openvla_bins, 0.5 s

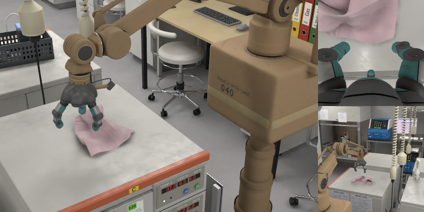R -235 37 1347, -8 89 45, 0 45 -89, 98, tips 0 -60 119, 51 30 120, -51 30 120. Camera 1957, 0 -87 -49

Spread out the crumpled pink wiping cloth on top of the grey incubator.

125 167 147 125 128 133 192 128 128 128 128 128 128 128 128 128
